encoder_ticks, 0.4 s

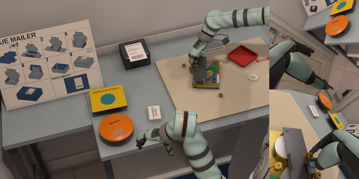R joints 17 72 -29 81 127 -63 -49, 426 -440 70, 0 0 -100, 57 82 0, 5, tips 12 27 105, 13 51 105, 6 37 53. L joints 18 -6 -19 131 43 -146 73, 392 102 193, 0 0 -100, -100 0 0, 81, tips 13 10 103, 18 -89 104, 3 -89 105. Torso joints 329. Base. Camera 83 775 1222, 33 -62 -71, -92 -39 -8
2246,2868,1722,2965,3493,1327,1485,5,12,27,105,13,51,105,6,37,53,2257,1981,1833,3540,2532,387,2878,81,13,10,103,18,-89,104,3,-89,105,329,0,0,2048

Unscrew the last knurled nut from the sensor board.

2193,2968,1642,3164,2993,1660,2191,10,12,24,105,13,55,105,6,37,53,2258,1983,1832,3538,2532,389,2879,81,13,10,103,18,-89,104,3,-89,105,330,0,0,2048
